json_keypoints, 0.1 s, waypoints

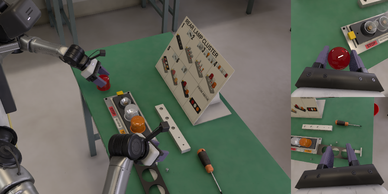R 499 -329 1061, 70 16 -70, 23 -97 0, 36. L 508 250 892, 60 -39 -70, -54 -84 0, 56. Base. Camera 169 -932 1979, 30 65 -70, 91 -41 1
{"right": {"points": [415.0, -348.0, 1144.7, 492.4, -301.1, 1060.9, 505.1, -356.1, 1060.9]}, "left": {"points": [435.6, 296.2, 975.9, 487.7, 217.8, 892.3, 528.7, 281.8, 892.4]}, "base": [0.0, 0.0, 0.000]}

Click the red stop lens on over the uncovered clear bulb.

{"right": {"points": [415.7, -347.3, 1144.5, 492.7, -300.4, 1060.4, 505.7, -355.4, 1060.6]}, "left": {"points": [441.3, 276.0, 1018.5, 497.2, 203.1, 934.9, 531.4, 257.4, 935.1]}, "base": [0.0, -0.2, 0.000]}
